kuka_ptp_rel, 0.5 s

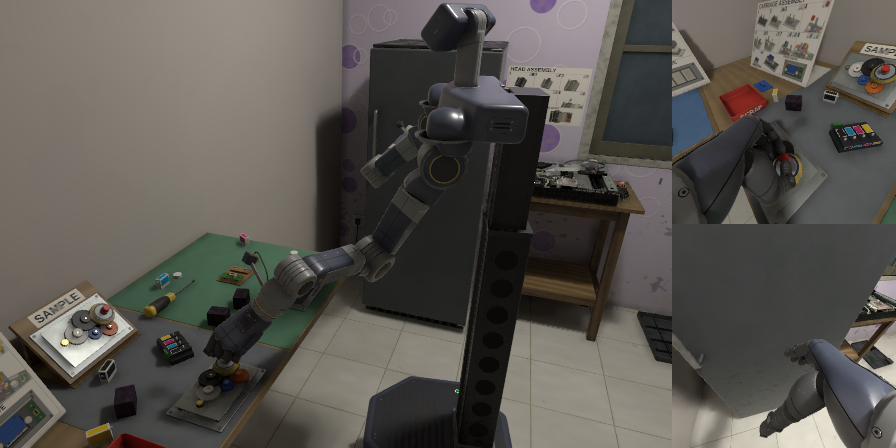R joints 36 50 71 85 -36 -55 31, 180 -765 136, 40 -36 -84, -67 -75 0, 96, tips 15 -12 123, 21 106 124, 4 106 125, -13 107 122, -28 104 102. L joints 6 32 55 84 0 -65 4, 512 510 76, 41 -24 -88, -50 -87 0, 4, tips 18 -33 106, 18 -59 108, 6 -44 66, -10 -41 60, -21 -41 54. Torso joints 632. Base. Camera 130 1273 733, 16 -90 -40, -98 -18 1

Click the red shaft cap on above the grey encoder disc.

L: PTP_REL {A1 -0.01, A2 -0.46, A3 0.12, A4 -0.58, A5 0.43, A6 0.85, A7 -0.17}
L: GRIP(0.1)
